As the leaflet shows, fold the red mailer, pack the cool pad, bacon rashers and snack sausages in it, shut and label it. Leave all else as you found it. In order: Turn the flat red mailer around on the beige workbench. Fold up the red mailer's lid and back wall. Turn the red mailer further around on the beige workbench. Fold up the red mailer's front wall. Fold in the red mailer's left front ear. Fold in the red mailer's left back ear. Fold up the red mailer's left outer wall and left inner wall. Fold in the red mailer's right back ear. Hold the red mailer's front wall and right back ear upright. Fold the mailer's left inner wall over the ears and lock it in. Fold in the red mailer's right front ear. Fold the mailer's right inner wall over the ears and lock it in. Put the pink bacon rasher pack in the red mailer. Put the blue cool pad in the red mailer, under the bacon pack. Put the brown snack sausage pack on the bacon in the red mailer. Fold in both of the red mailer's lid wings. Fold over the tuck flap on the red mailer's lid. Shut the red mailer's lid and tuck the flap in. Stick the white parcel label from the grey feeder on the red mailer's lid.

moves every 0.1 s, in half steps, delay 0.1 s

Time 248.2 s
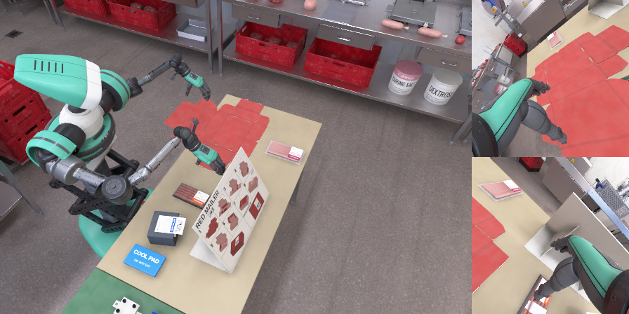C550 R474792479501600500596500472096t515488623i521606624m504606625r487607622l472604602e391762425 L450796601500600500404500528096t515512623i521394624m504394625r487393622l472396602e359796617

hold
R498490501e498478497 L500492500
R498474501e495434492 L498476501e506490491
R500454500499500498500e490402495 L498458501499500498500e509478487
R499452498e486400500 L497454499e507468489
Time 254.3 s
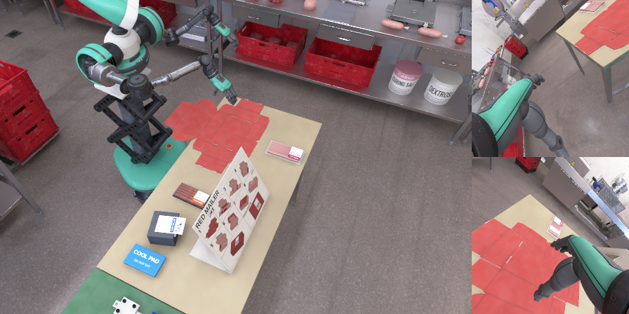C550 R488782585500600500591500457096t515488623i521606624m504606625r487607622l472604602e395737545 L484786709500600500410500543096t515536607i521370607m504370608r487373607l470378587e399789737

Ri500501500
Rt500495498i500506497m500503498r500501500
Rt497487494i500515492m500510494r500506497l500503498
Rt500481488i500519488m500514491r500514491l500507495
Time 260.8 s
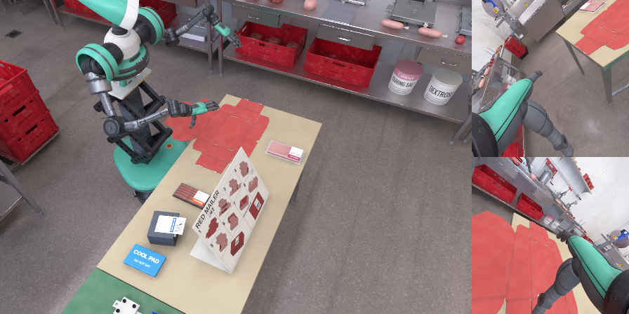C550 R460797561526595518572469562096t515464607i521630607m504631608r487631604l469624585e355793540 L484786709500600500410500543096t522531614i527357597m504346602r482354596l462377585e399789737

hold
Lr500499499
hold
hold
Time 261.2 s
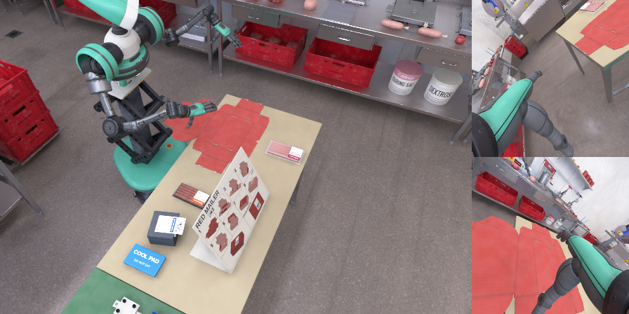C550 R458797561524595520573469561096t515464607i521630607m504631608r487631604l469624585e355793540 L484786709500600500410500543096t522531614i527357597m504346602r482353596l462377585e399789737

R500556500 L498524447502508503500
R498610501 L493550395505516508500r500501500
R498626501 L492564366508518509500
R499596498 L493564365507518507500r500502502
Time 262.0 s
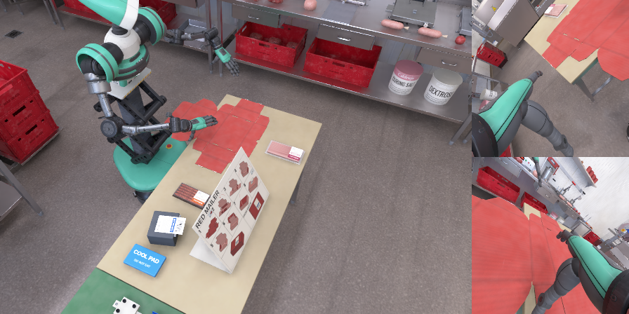C550 R458821561524595520573469561096t515464607i521630607m504631608r487631604l469624585e350799545 L481808666490599510422486561096t522531614i527357597m504346602r482355598l462377585e412788731

L493560391503516508500
L494554414503512505500
L495552428502510503500
L496548437501510502500
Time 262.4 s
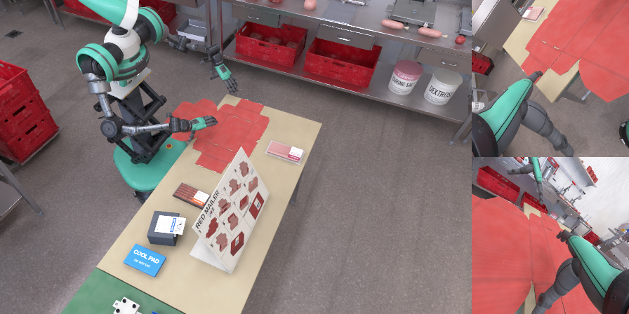C550 R458821561524595519573469561096t515464607i521630607m504631608r487631604l469624585e350799544 L480820647486598515429480567096t522531614i527357597m504346602r482355598l462377585e419793719

L498530459
L499512484500502500500
hold
hold
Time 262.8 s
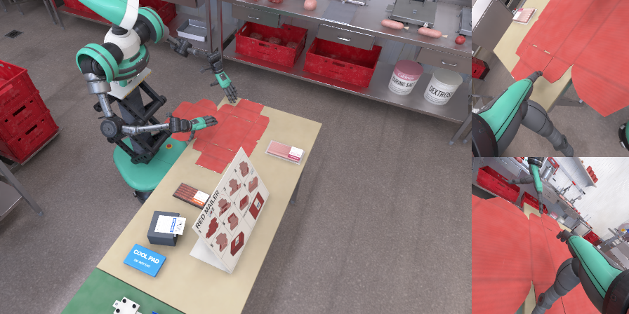C550 R458821561524595520573469561096t515464607i521630607m504631608r487631604l469624585e350799544 L480824642486598515431479569096t522531614i527357597m504346602r482355598l462377585e420794715

L498498501
hold
R500508500 L500508500
R498520501 L500524500
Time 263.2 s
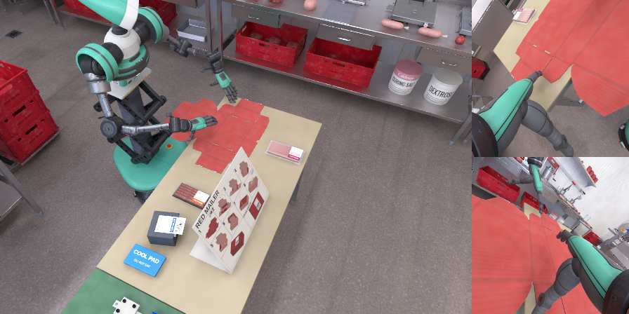C550 R458822561524595520573469561096t515464607i521630607m504631608r487631604l469624585e350799545 L480824642486598515431479569096t522531614i527357597m504346602r482355598l462377585e420795715

R498526501 L498532501
R498520501 L498526501
R500512500 L500516500
Lm500501501
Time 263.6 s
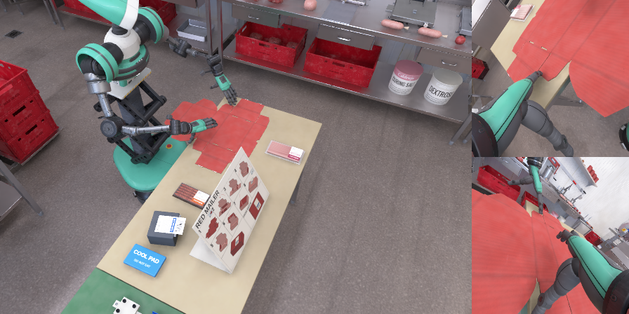C550 R458826561524595520573469561096t515464607i521630607m504631608r487631604l469624585e349799546 L479829642486598515431480569096t522531614i527357597m504345601r482355598l462377585e418795716

Lm500502502
L500506500
Lm500503503
R500500500 Lm500505505
R501500502t500500499 L500504500m501506506
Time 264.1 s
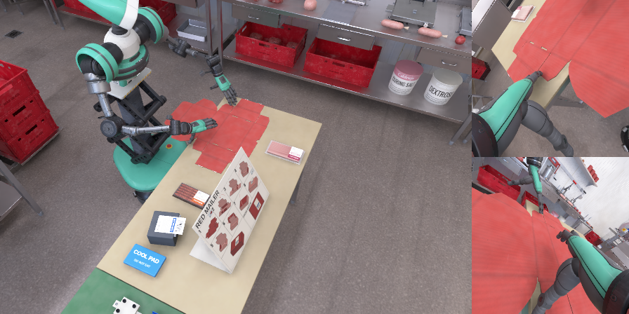C550 R458826561524595519573470561096t515463606i521630607m504631608r487631604l469624585e349799546 L479829642487598514431481569096t522531614i527357597m504346600r482355598l462377585e418796716

R511502510502500499500 L502506492m501507507
R519504519 L505506485m501507508
R523502521 L505508482
R517502520 L507510484m503506507
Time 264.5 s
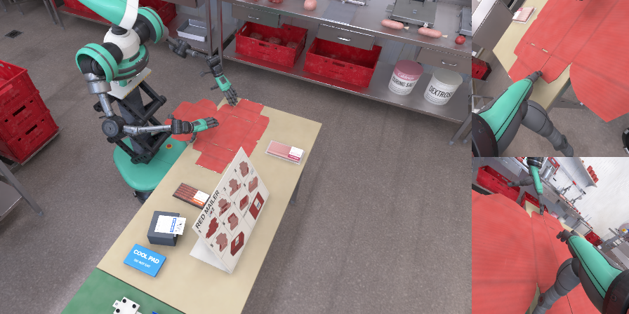C550 R461826564524595520573469561096t515463605i521630607m504631608r487631604l469624585e352800547 L480829639488598513430482569096t522531614i527357597m503349605r482355598l462377585e419796714

R504502526t501501501 L512510490m504504505
R492502536 L520510494m506502503
R481506552t501502502 L532512499m506497498
R474508568 L543512497m503495494
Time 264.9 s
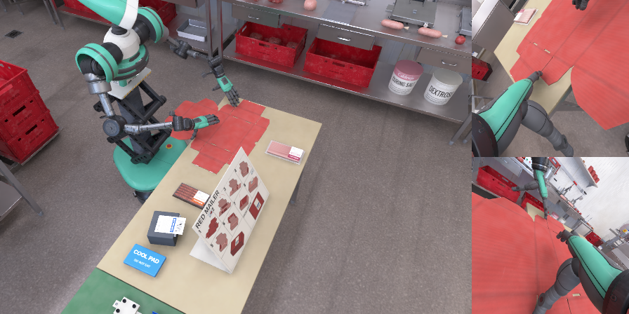C550 R459826571524595520573469561096t515463605i521630607m504631608r487631604l469624585e350801549 L485829638488598513430483569096t522531614i527357597m509348604r482355598l462377585e421796712

R472512579 L546510495m498494493
R472512584 L542508492m491495493
R473510585 L539506490503500505500m486495492
R475506584 L534504486i500501501m485496492
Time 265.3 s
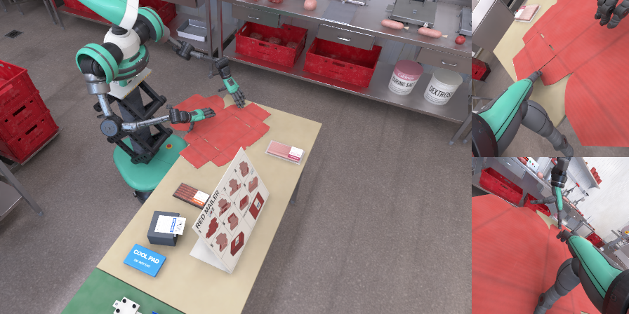C550 R453828588524595519573469561096t514464606i521630607m504631608r487631604l469624585e344805554 L493830636487598514431481570096t522531614i527356596m503342597r482355598l462377585e426794706

R478504585t502501502 L530504484i500502503m488496492
R480502585 L525502480i500503504m497495492
R484502583 L521502477i500505505m507499499
R488502583t502501501e497518544 L518504472i499504504m510504507
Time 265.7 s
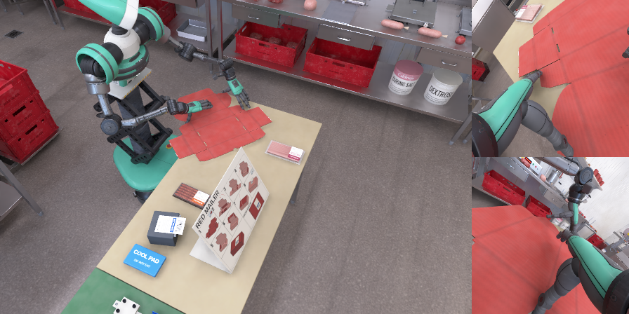C550 R449829605523595520573469561096t516464607i521630607m504631608r487631604l469624585e342808560 L499829632486598514431480570096t522531614i527357597m495339591r482355598l462377585e430793700

R493502580e503516546 L516506469i499502502m509505508
R499502578 L515506464
R506500574t500501500e520502521 L512506459i500501500m506497496
R511500571t500500499e531494500 L510508456i500499499m507495493
